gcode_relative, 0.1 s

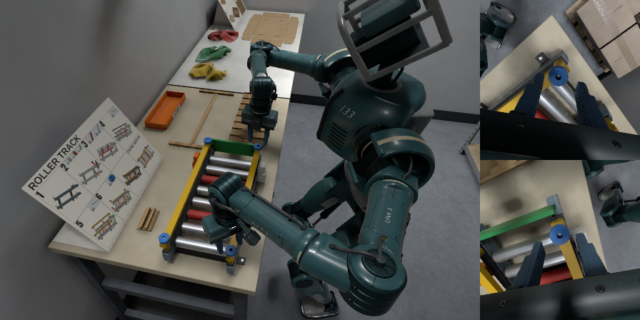R 336 -93 155, 1 -1 -100, -94 33 -1, 43. L 427 309 154, 0 1 -100, 90 44 0, 43. Base. Camera 402 707 843, 0 -71 -70, -100 0 0

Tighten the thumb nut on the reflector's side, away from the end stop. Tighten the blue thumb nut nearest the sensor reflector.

T1 G91 G1 X0.1 Y-1.0 Z-4.5 A0.0 B0.2 C1.3 S43.1
T2 G91 G1 X-0.5 Y-0.5 Z-4.0 A0.0 B0.0 C1.2 S42.6
